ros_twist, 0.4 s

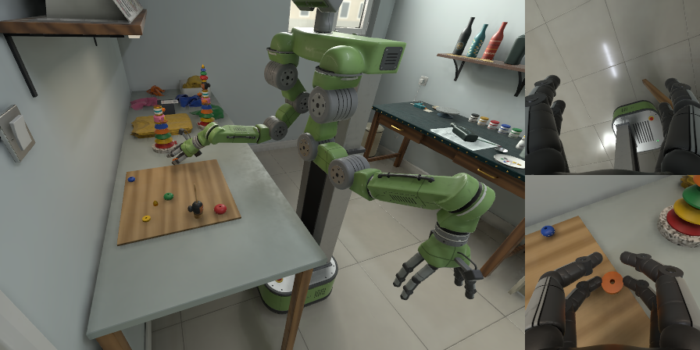R 570 -259 66, 71 -41 -57, -50 -87 0, 21, tips 18 -19 146, 18 17 145, -18 21 146, -18 -22 147. L 29 660 124, -2 19 -98, 93 -36 -9, 126, tips 18 74 147, 18 -74 147, -18 -74 147, -18 74 147. Base. Camera 556 833 664, -31 -77 -56, -94 35 4

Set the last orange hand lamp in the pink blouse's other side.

right_twist: {linear: {x: 0.046, y: -0.081, z: 0.147}, angular: {x: 0.00, y: 0.00, z: -0.25}}
right_gripper: {position: 0.020}
right_thumb: {thumb_x: 0.000, thumb_y: 0.000, thumb_z: 0.000}
right_index: {index_x: 0.000, index_y: 0.000, index_z: 0.000}
right_middle: {middle_x: 0.000, middle_y: 0.000, middle_z: 0.000}
right_ring: {ring_x: 0.000, ring_y: 0.000, ring_z: 0.000}
left_twist: {linear: {x: 0.000, y: 0.000, z: 0.000}, angular: {x: 0.00, y: 0.00, z: 0.00}}
left_gripper: {position: 0.126}
left_thumb: {thumb_x: 0.000, thumb_y: 0.000, thumb_z: 0.000}
left_index: {index_x: 0.000, index_y: 0.000, index_z: 0.000}
left_middle: {middle_x: 0.000, middle_y: 0.000, middle_z: 0.000}
left_ring: {ring_x: 0.000, ring_y: 0.000, ring_z: 0.000}
cmd_vel: {linear: {x: 0.000, y: 0.000}, angular: {z: 0.000}}
